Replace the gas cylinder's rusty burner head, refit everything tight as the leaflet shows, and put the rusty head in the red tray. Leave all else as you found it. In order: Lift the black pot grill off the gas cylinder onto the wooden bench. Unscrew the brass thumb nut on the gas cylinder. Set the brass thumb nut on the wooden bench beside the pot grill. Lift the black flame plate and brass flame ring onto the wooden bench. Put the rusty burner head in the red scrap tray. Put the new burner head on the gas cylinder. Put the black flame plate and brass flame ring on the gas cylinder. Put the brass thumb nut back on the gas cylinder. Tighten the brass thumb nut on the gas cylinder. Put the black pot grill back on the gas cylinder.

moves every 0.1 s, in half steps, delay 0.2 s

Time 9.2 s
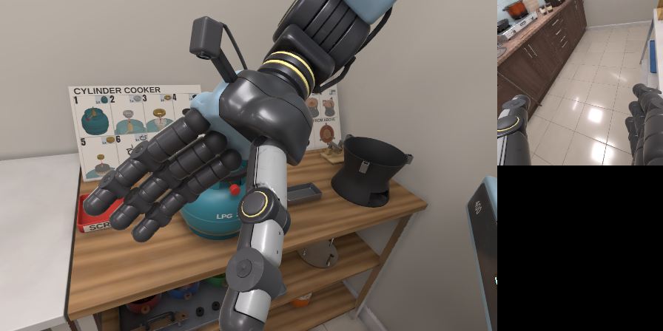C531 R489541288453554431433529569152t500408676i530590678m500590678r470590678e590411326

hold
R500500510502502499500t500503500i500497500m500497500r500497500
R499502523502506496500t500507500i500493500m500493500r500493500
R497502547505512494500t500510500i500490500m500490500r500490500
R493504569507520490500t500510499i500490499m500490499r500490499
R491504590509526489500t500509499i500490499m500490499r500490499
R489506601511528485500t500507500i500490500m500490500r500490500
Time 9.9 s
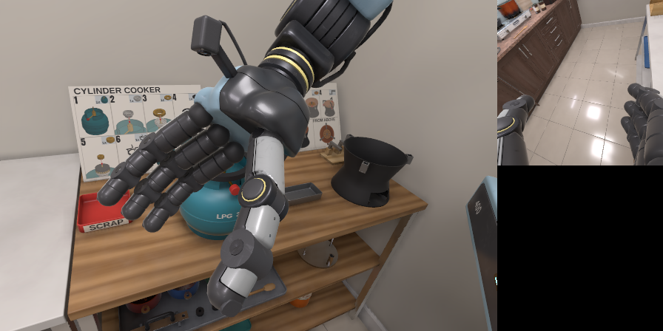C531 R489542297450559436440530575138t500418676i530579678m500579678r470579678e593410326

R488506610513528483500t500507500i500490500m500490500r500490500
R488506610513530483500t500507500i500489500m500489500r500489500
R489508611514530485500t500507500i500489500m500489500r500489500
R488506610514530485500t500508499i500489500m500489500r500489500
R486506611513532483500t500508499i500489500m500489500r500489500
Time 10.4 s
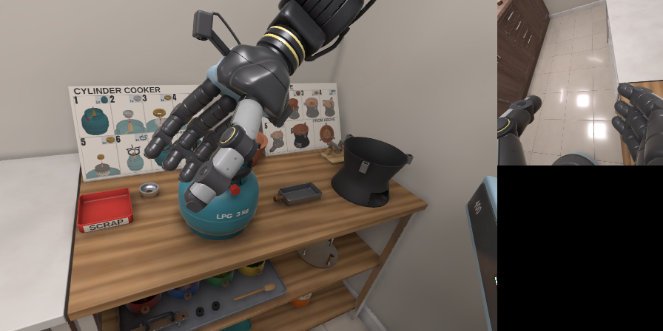C531 R486544328445572458468528590109t500429676i530561678m500561678r470561678e597409328

R486508611513532483500t500509500i500489500m500489500r500489500
R486508608513530483500t500509500i500489500m500489500r500488500
R486508608514530485500t500510500i500488500m500488500r500488500
R486508608514530485500t500511500i500488500m500488500r500488500
R486506611513532483500t500510500i500488500m500488500r500489500
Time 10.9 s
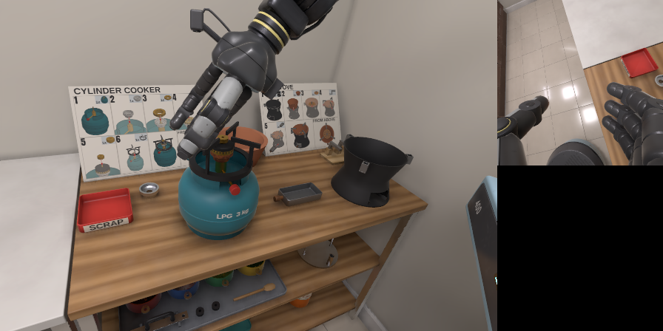C531 R483546353447582478494522597082t500440676i530546678m500546678r470546678e594410330

R485506609514532482500t500510500i500488500m500488500r500489500
R483508610514530482500t500511500i500488500m500488500r500488500
R484508608514530485500t500511500i500495500m500495500r500494500
R485510609514530485500t500512500i500495500m500495500r500495500e436524487
R486512604513530483500t500512500i500496500m500496500r500496500
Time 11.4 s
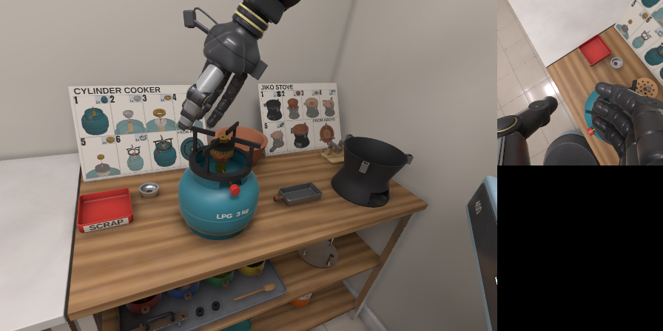C531 R480548382456590499522511597051t500455676i530529678m500529678r470529678e585413331

R486516594513528483500t500512500
R488524570512522489500t500504499
R495532538t500514496i500492498m500492498r500492498
R499526513t500502500i500499500m500499500r500499500
R501514502t500502500i500499500m500499500r500499500
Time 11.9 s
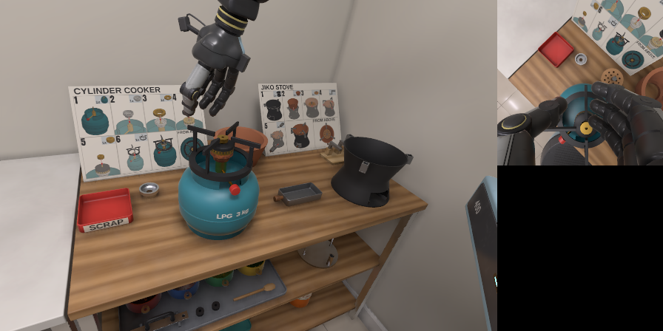C531 R478553403467593515542500591032t500469675i530524678m500524678r470524678e569420329

R500504500500500500500t500499502i500504501m500504501r500504501
hold
hold
R501508502r500501500
R501522504
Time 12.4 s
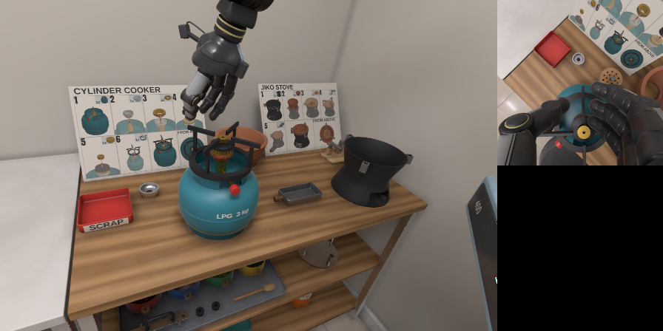C531 R478555403467593515542500591030t500472676i530525678m500525678r470525678e568421329

R501538509
R501550509
R501548504
R501542502
R500528500
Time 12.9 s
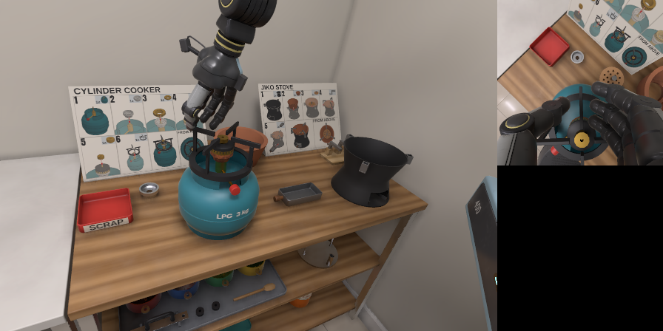C531 R478564404468593515542500591030t500472676i530525678m500525678r470526678e564424333

hold
hold
hold
Rt500501500
Rt500505500i500496500m500496500r500496500
R500500500t500506500i500495500m500495500r500495500
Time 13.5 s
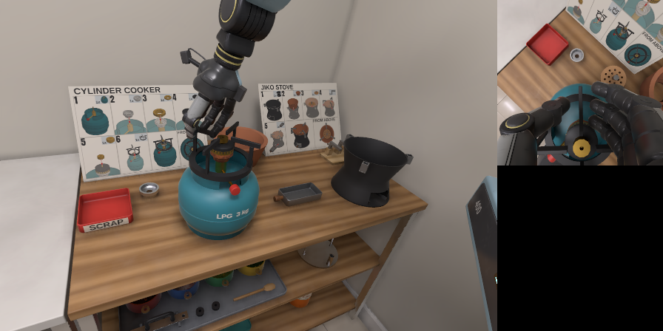C531 R478568405467593515542500591030t500472676i530525678m500525678r470526678e563425335

Rt500506500i500495500m500495500
Rt500506500i500495500m500495500r500495500
Rt500506500i500495500m500495500r500495500
Rt500506500i500495500m500495500r500495500
Rt500506500i500495500m500495500r500495500
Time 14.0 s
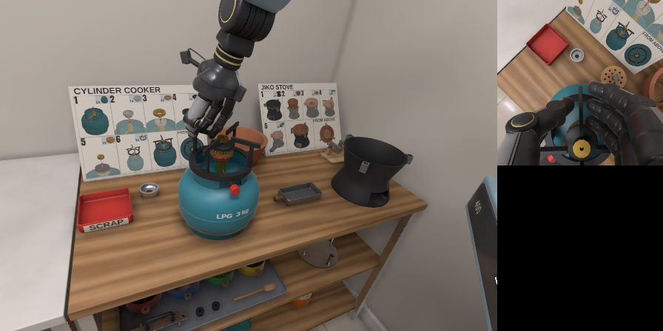C531 R478568405467593515542500591013t500481676i530518678m500518678r470518678e563425335

Rt500506500i500495500m500495500r500495500
Rt500506500i500495500m500495500r500495500
Rt500506500i500495500m500495500r500495500
Rt500500499i500495500m500500499r500499500
Rt500503499i500499500m500498499r500499499
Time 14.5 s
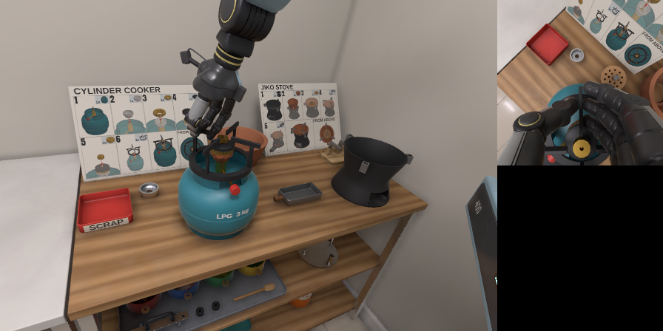C531 R478568405467593515542500591003t500487677i530511678m500513679r470513679e563425335

Rt500516492i500494496m500491496r500492496
Rt500528485i500488494m500484494r500485494
Rt500534480i500483492m500480492r500481492
Rt500532480m500480491
R500490500i500483492r500483492
R500480500
R500462500t500531481
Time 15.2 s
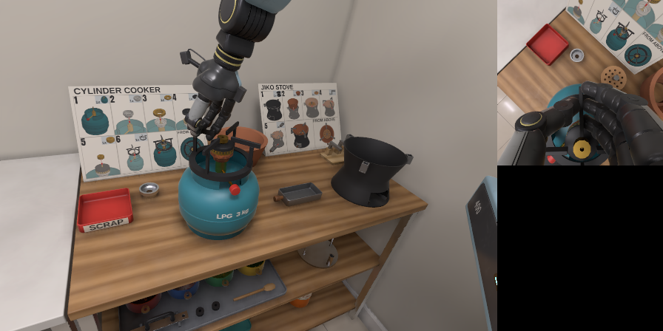C531 R478568404467593515542500591000t500490675i530510677m500512678r470510678e563425335

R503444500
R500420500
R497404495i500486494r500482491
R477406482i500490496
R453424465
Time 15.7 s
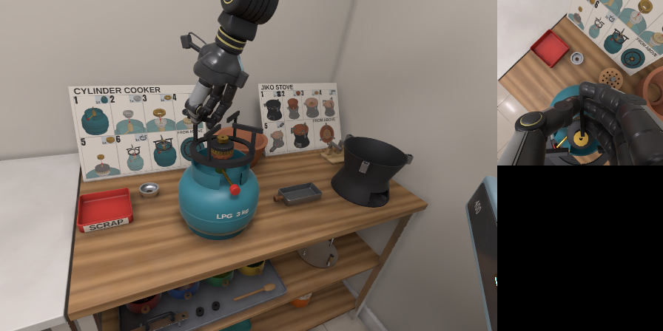C531 R478555404466593515542500591000t500490675i530506675m500513678r470511678e570420330

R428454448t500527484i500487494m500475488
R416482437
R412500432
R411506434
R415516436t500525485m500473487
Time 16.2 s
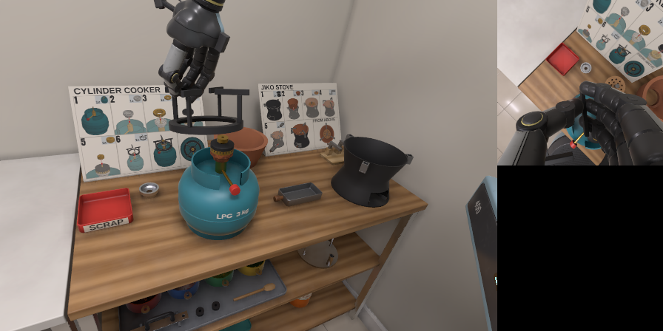C531 R463542393467593515542500591000t500494673i530508677m500515679r470509677e565422321

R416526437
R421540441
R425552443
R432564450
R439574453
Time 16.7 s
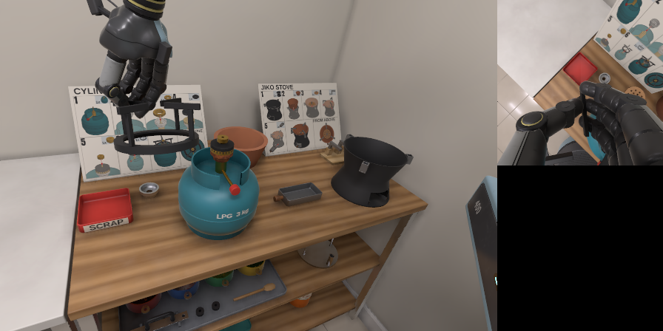C531 R441549378467593515542500591000t500494673i530508677m500515679r470509677e550432314

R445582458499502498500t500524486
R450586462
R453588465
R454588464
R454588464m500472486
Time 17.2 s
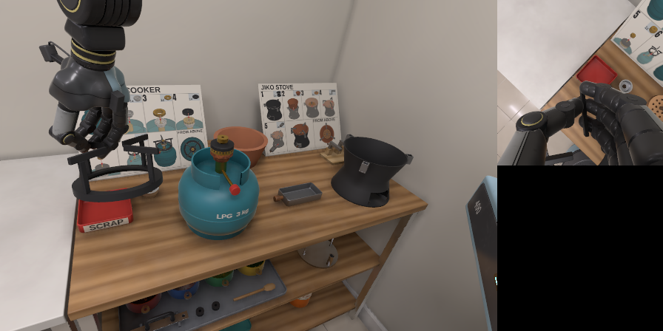C531 R425570367468593515542500591000t500494673i530508677m500515679r470509677e535448310

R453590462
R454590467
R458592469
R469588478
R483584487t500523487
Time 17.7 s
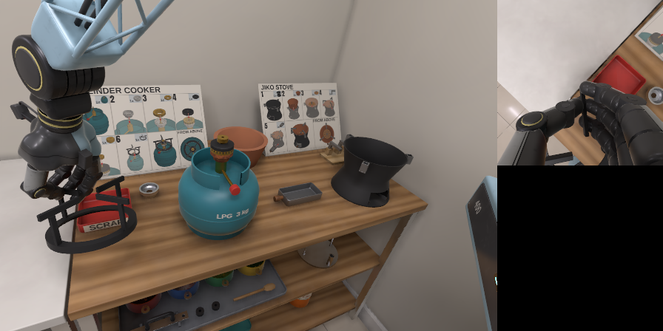C531 R413594357468593516542500591000t500494673i530508677m500515679r470509677e522466307

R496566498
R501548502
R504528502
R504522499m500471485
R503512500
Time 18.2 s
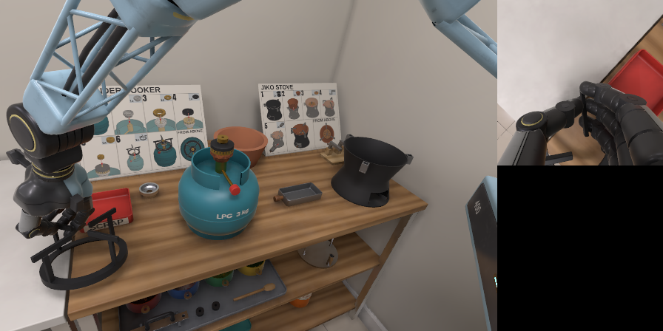C531 R409612355467593516542500591000t500493673i530508677m500515679r470509677e516477307

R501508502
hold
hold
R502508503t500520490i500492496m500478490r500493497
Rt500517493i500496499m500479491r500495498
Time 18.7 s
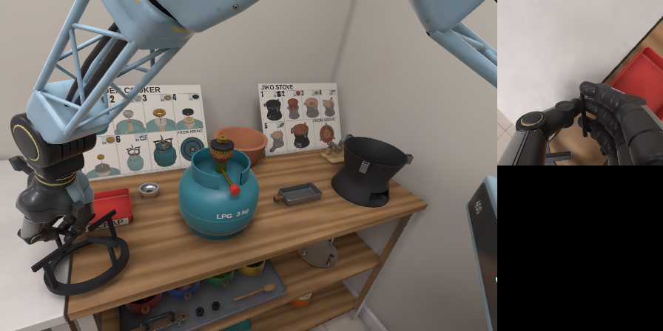C531 R409614354467593516542500591000t500493674i530508677m500515679r470508677e516478307

Rt500492506i500520507m500502502r500519507
Rt500457512i500565507m500535507r500565507
R503510505t500423504i500607486m500569501r500607484
Rt500430498i500586480m500565497r500587478
Rt500456494i500548479m500543492r500549478
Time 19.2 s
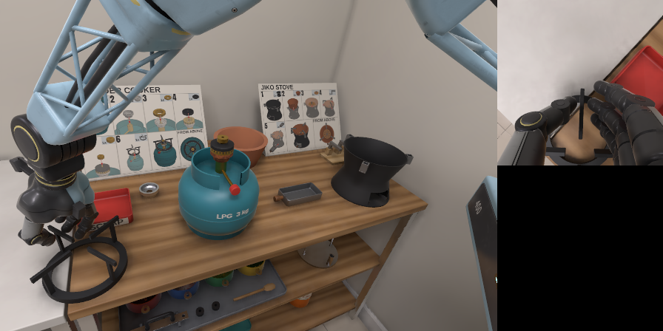C531 R409615355468593515542500591066t500458685i530568685m500547686r470569685e515479308

Rt500475492i500517488
Ri500506495r500512491
Rt500492496i500511491
R501490502t500499498m500497499
R501476502t500505499m500493500
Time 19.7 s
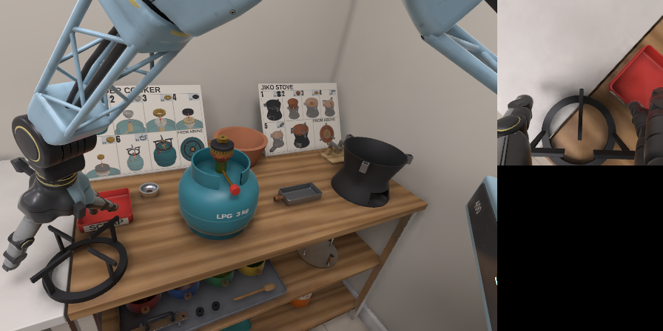C531 R410615355468593515542500591152t500410677i530616664m500590679r470623659e515479308

R507454503500504500500t500509499m500491499
R515434507497508500500t500510499m500491499
R529420513496516498500t500510500m500490500
R546414526492526496500t500508500m500490500e534442478
R560416533491532494500t500507500m500489500e535444477
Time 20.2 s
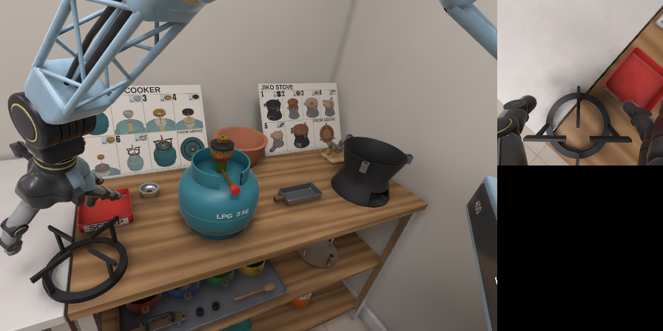C531 R413602356469594516547501588132t500421676i530624658m500576678r470624658e520470306

R564416535491536494500t500506500m500489500e537444483
R566418537490536493500t500506500m500489500
R566416537490536493500t500507499m500489500
R567420538491536491500t500508499m500489500
R570422539491536491500t500508500m500489500
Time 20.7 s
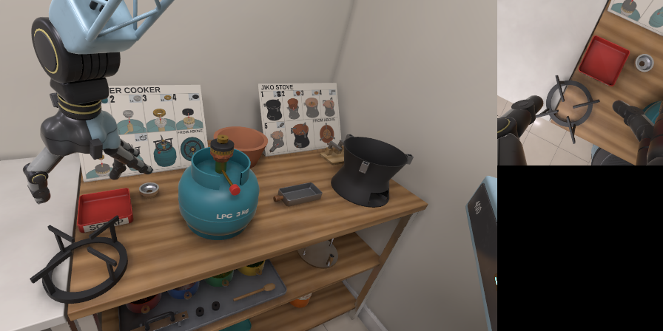C531 R430579366478596515574506567103t500432676i530624658m500558678r470624658e530455303

R572430542491536491500t500509500m500489500
R576438544490538493500t500509500m500488500
R579448545490538493500t500509500m500488500
R583454547490536493500t500509500m500488500
R587464549490536493500t500509500m500488500
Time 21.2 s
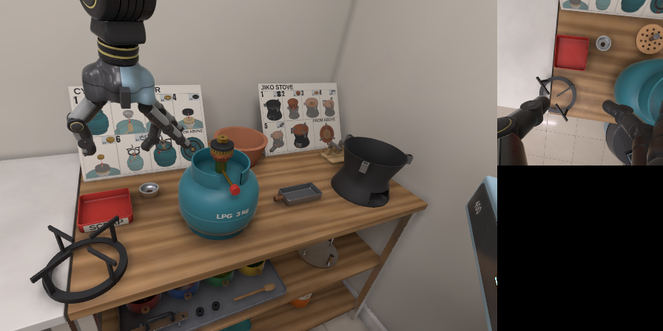C531 R448564375486598513590507542077t500443676i530624658m500542678r470624658e539444303

R591472551490536493500t500510500m500490500
R593482551490536493500t500511500m500495500
R596490555490536493500t500511500m500497500
R598494555490536493500t500512500
R598496555491536491500t500512500
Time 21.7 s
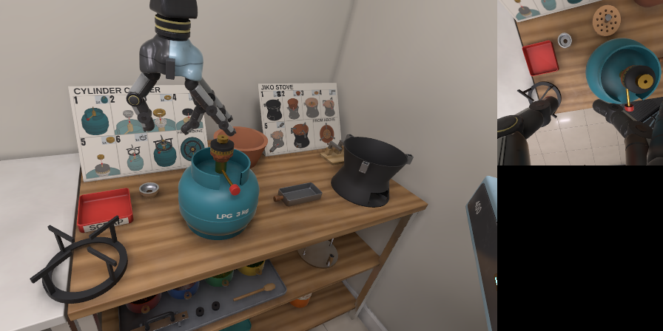C531 R471557387494600507599505511050t500456676i530624658m500530678r470624658e546436307

R591500551491534491500t500504499i500500499m500493498e504494519
R577508543491530494500t500513496i500497502m500477492r500497502e498500518
R554518530494522495500t500502500i500501499m500501500r500501499e493504517
R530526518t500503500m500501501e492508513
R509522506t500499502i500503497m500513504r500503497e490508507
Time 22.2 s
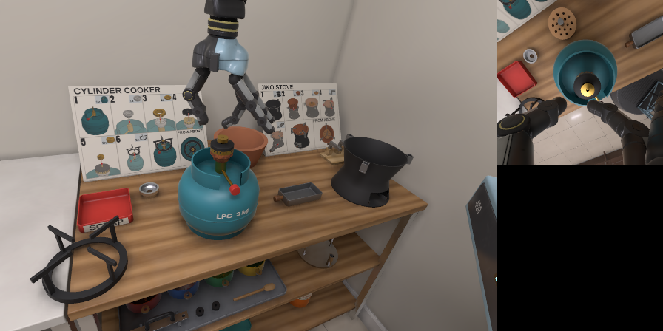C531 R492559398499600500599501483023t500470674i530619662m500516674r470620661e548434313

R503514500t500500501i500505496r500504496e494506502
R500502500500500500500m500505501e499502498
Ri500503497r500503497e499500498
Ri500504496
Ri500504496
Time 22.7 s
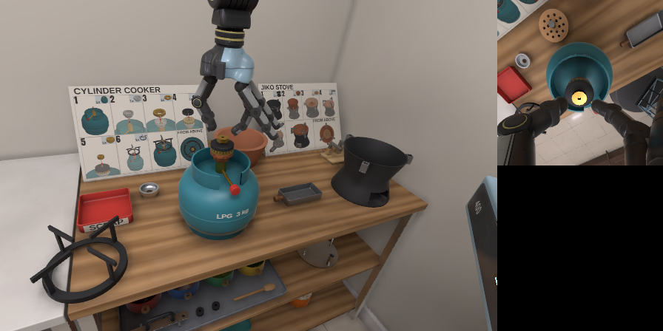C531 R493562399500600500598500482036t500469676i530622660m500528678r470621661e547435314

Ri500503497r500503497
R502500499500502500500i500503497
R500502500500506500500r500503497
R500506500500514500500i500503497r500503497
R498510501500520500500r500503497
R500514500500522500500i500503497r500503497
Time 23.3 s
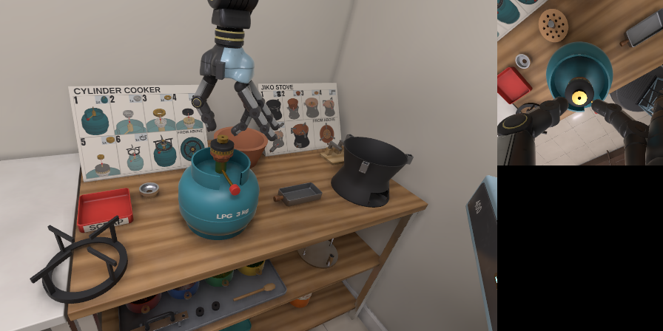C531 R493562399500600500598500478036t500469676i530619662m500528678r470618663e546436314

R498516501500520500500i500503497
R500520500500514500500i500503497r500505496
R500524500r500506495
R500522500500502500500i500505496r500505496
Rr500505496
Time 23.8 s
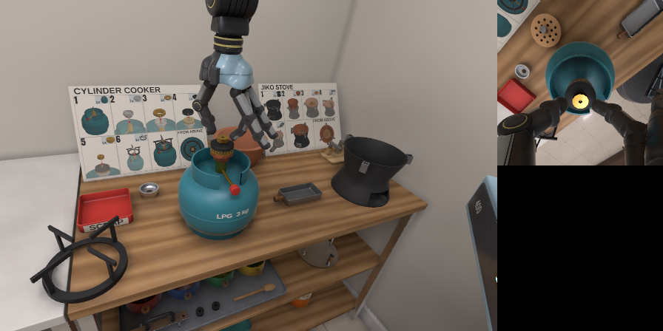C531 R493566399500600500593500464036t500469676i530616664m500528678r470617664e543439313

Rr500505496
Ri500505496r500505496
Ri500505496
Rt500504500m500497500
Rt500507500m500493500
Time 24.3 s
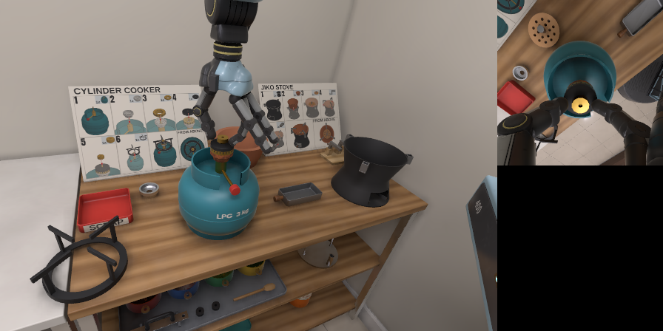C531 R493568399500600500593500464036t500469676i530623659m500528678r470623658e542439313

Rt500510500m500490500
Rt500503499i500501499m500494498r500501499
Rt500501499i500499500m500495498r500499500
Rt500507498i500499501m500490497r500499501
Rt500508498i500499501m500489497r500499501
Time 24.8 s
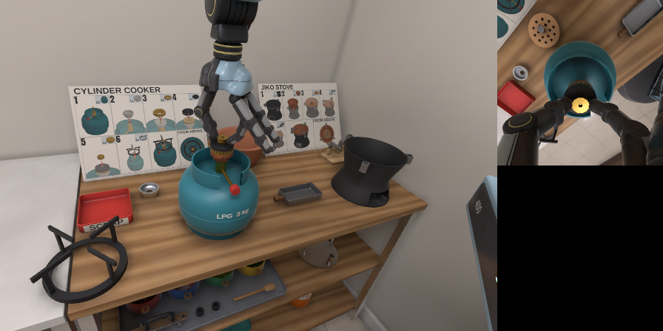C531 R493568399500600500593500464026t500475676i530622660m500524678r470621660e542439313

Rt500508498m500488497
Rt500508497i500499500m500487496r500499500
Rt500509497i500499501m500486495r500499501
Rt500510497i500499501m500485495r500499501
Ri500496503m500483495r500496503
Rt500511496i500498501m500482494r500498501
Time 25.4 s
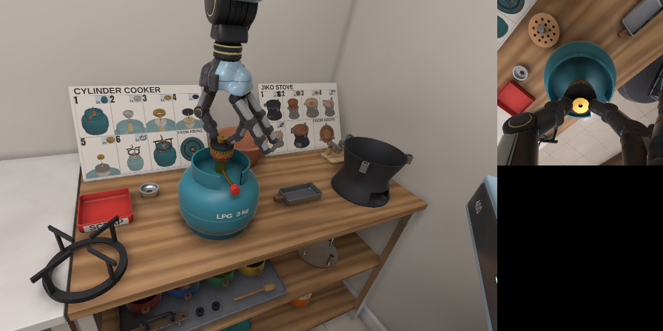C531 R493568399500600500593500464023t500476675i530620662m500523678r470619662e542439313

hold
Rt500513496i500497502m500480493r500497502
Rt500513495i500495504m500479492r500495504
hold
Rt500515495i500496503m500477491r500496503
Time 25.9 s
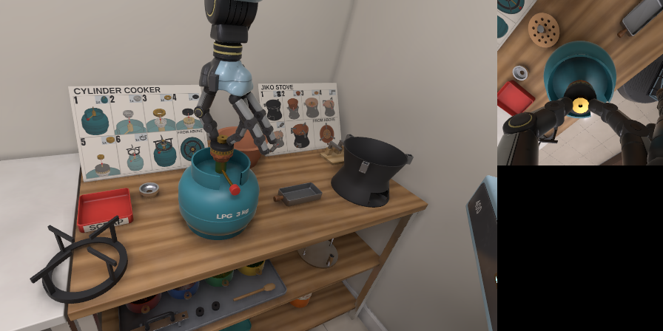C531 R493568399500600500593500464022t500477676i530615664m500522678r470615665e542439313

Rt500515494i500498501m500476490r500498501
Rt500516494m500475490
Rt500517494i500498501m500474489r500499501
Ri500498501m500473488r500498501
Rt500518493i500497502m500471488
hold
Rt500520492i500498501m500469486r500498501
hold
Rt500521491i500498501m500468485r500498501
Rt500522491i500498501m500467484r500498501
Rm500466484r500498501
Rt500523490i500498501m500465483r500498501
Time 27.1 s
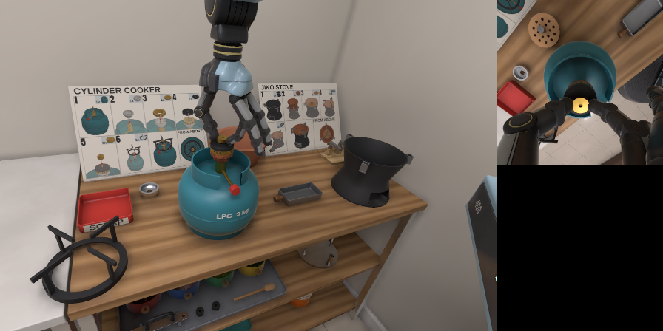C531 R493568399500600500593500464021t500477675i530604671m500522678r470604671e542439313

Rt500524490i500498501m500464482r500498501
Rm500463481r500498502
Rt500525489i500498501m500462481r500498502
Ri500498501m500461480r500497501
Rt500526488i500498502m500460479r500498501
Rt500527488i500498502m500459479r500498501
R501500502500490500500t500528487i500497501m500458477
R501500502500474500500
R501500502500454500500t500529486i500498501m500456476r500498501
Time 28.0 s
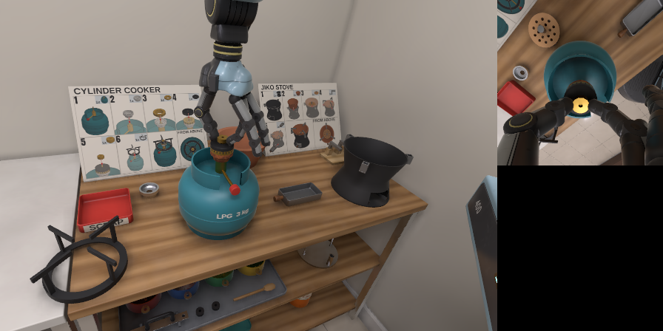C531 R493568399500600500595500468021t500477675i530600674m500522677r470601674e542439313

R500500500500436500500
R500498497500444500500t500530486i500498501m500455475r500497501
R500498497
R499500498500492500500t500531485i500498501m500455473r500498501
Ri500498501m500454472r500498501
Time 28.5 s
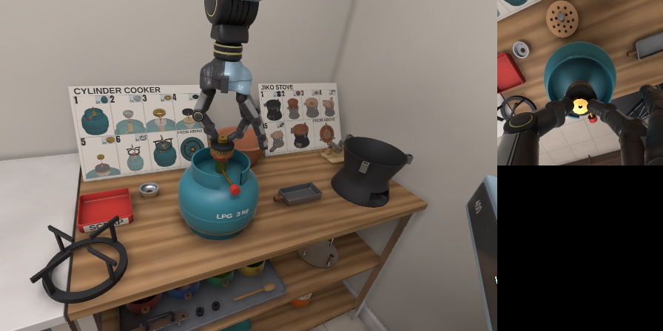C531 R493568399500600500600500504019t500478675i530597675m500520677r470597675e546436318

hold
R500500500500490500500
R500500500500474500500
R500498500500454500500
R502498499500434500500
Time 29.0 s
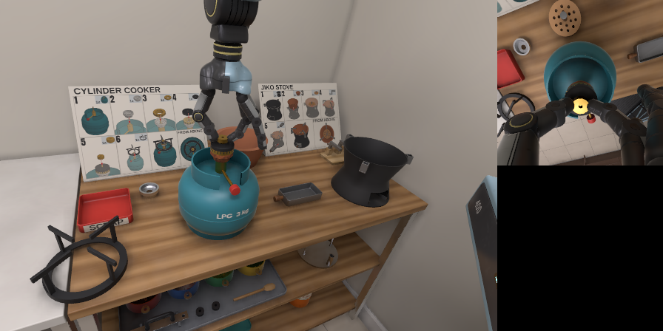C531 R493568399500600500599500512019t500479675i530596676m500521677r470596676e546435319

R500498500500442500500
R500498500498470501500
hold
hold
R500498500501500502500
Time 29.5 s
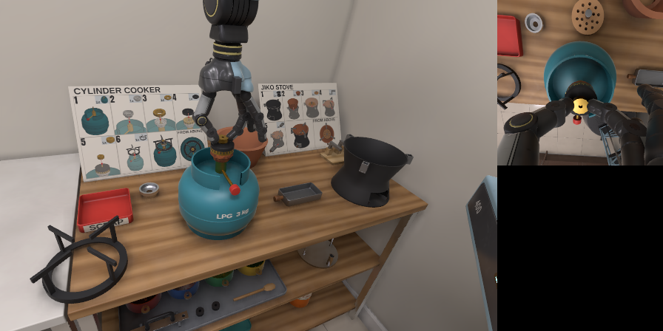C531 R493568399500600500589500545019t500479675i530596676m500521677r470596676e549433323

hold
R500498500500474500500t500527487i500498501m500458477r500498501
R500498500500434500500t500524489m500462480
R500498500500406500500t500521491m500466484
R500498500500398500500t500520492m500468485e525486531
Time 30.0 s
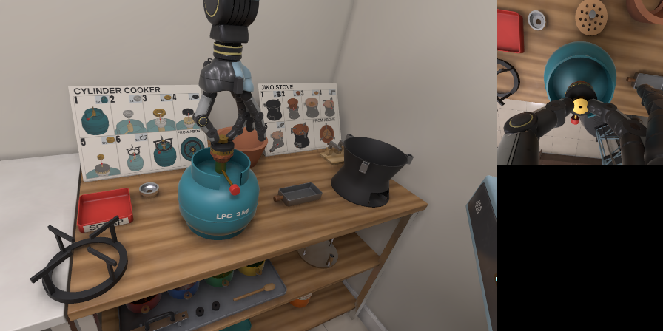C531 R493568399500600500578499562019t500479675i530595676m500521677r470595676e551432325

R500498500500400500500t500519492m500470486
R500498500498400501500
R500498500498402501500t500518493m500471487
R500498500500402500500
R500498500500402500500m500472488
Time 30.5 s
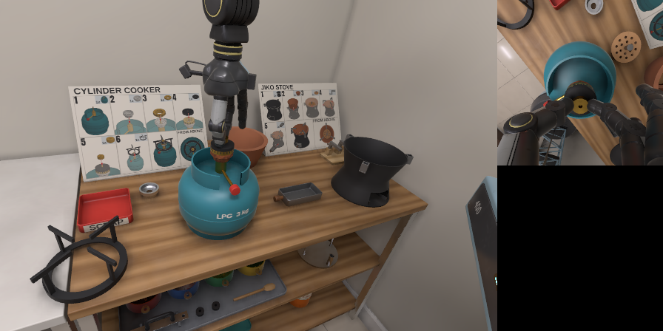C531 R493568399500600501492499600020t500478675i530594676m500521677r470594677e558429334

R500498500498400501500t500518493
R500498500498400501500
R498498501500402500500m500473488
R498498501500402500500
R498498501500402500500
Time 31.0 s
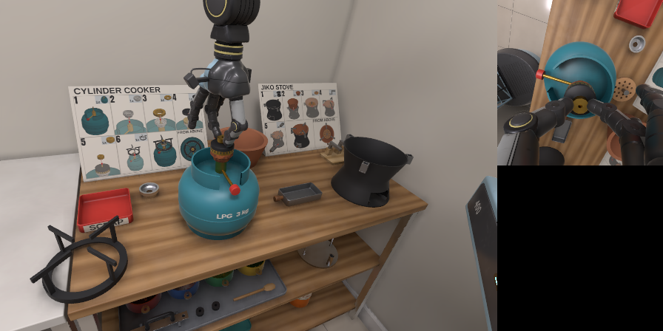C531 R493568399500600501418500557020t500478675i530594676m500520677r470594677e563427342

R498498501500400500500
R498498501500400500500e517498527
R498498501498402501500
R497498500498402501500
R497498500500402500500
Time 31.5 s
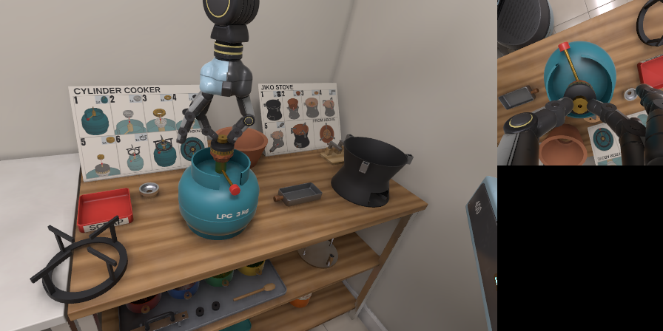C531 R493568399500600500402500481020t500477675i530594676m500520677r470594677e568426350

R497498500501400502500
R497498500500400500500
R497496500500402500500
R497498500500402500500
R497496500500402500500
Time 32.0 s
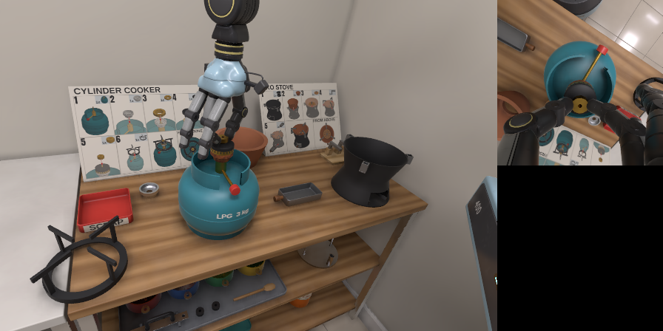C531 R493568399500600500452500412020t500477675i530594676m500520677r470594677e573426358

R497496500500400500500
R497496500500400500500e515504528
R497496500498402501500
R496496498500402500500
R497496500501410502500
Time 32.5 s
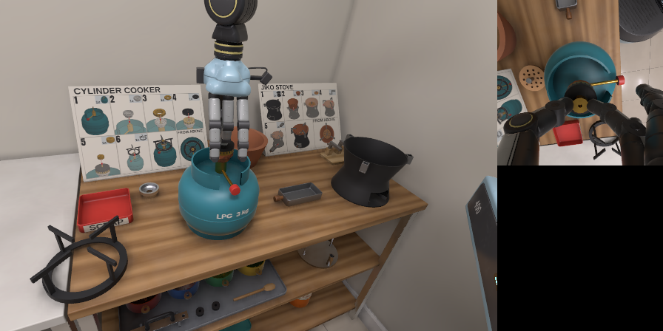C531 R493568399500600500537500407020t500477675i530594676m500520678r470594677e578427367

R496496498501444502500
R496496498498480501500
hold
hold
R500500500500500500500
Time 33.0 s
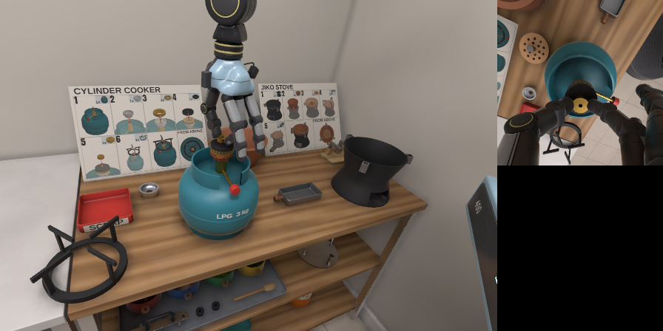C531 R493568399500600500573500431020t500478675i530594677m500521678r470594677e580428371

hold
hold
hold
R500500500500500500500
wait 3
R499498498500504500500t500516493m500475489
R496496498500506500500t500507497m500488496
R496496498501506502500t500499500m500500501
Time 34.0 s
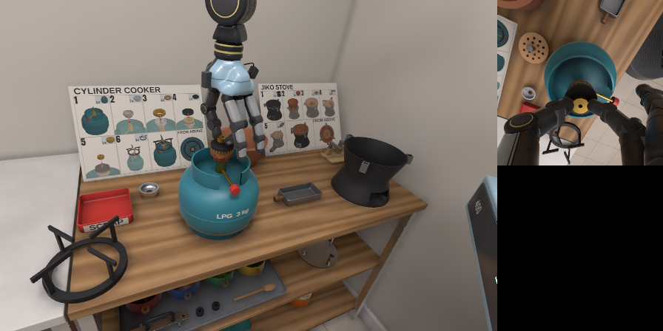C531 R493569399500600500573500431020t500478675i530594677m500521678r470594677e580429371

R498496497501506502500m500501500
R499498498500506500500t500499500
R500500500500512500500t500499500m500500499
R501500502500544500500t500498500m500501499
R500500500500580500500t500494500i500506497m500504499r500506497
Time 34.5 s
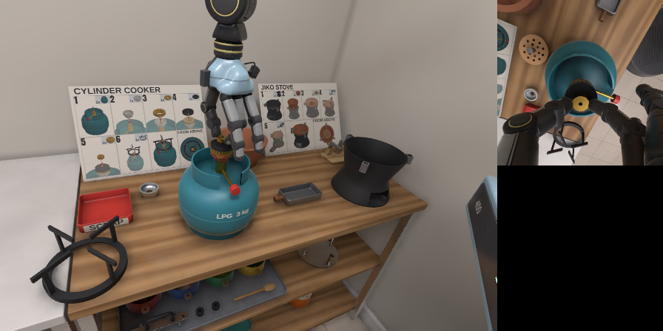C531 R493568399500600500569500427024t500476676i530594676m500524678r470594677e580428370

R499500498500600500500t500494500i500516491m500505499r500517491
R500500500500602500500i500520489m500504500r500517491
R502498499500602500500i500520488r500516490
R500498500500602500500i500514490r500514489
R500500500500600500500t500499500i500509493r500512491
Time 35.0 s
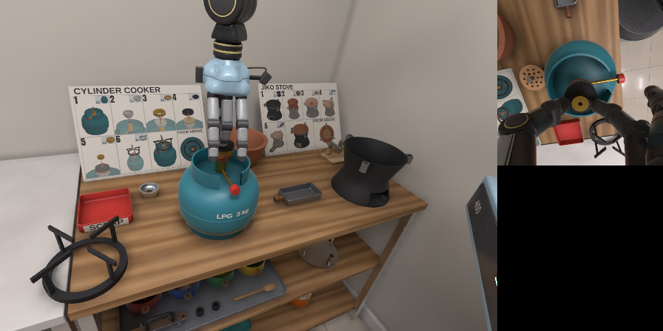C531 R493568399500600500502500400035t500470676i530612667m500528677r470610668e576426362

R500502500498600501500r500508493
R500500500498598501500i500504496
R500500500499596498500r500502498
R500500500499596498500
R500500500500598500500i500501499
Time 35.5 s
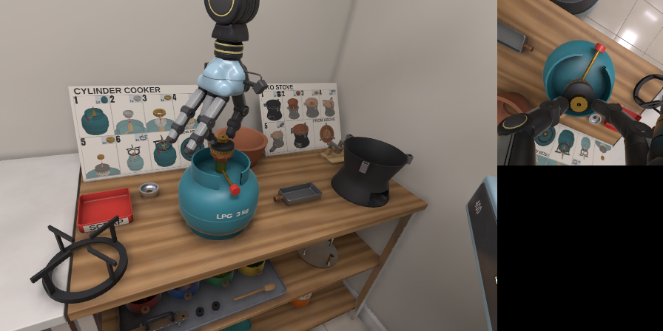C531 R493568399499600500418499443036t500469676i530623658m500529678r470624657e571426355

R500500500500598500500
R502500499500596500500
R500500500500596500500e478502462
R500500500500596500500
R499500498500598500500
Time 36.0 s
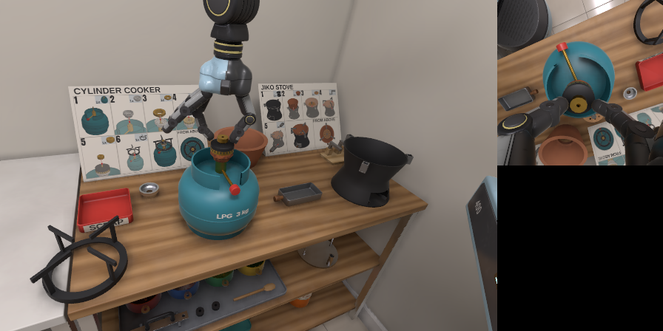C531 R493568399499600500403499526036t500469676i530624657m500529678r470625657e566426346

R500500500499600498500
R500500500499602498500
R500500500500602500500
R502500499500600500500
R502500499500600500500
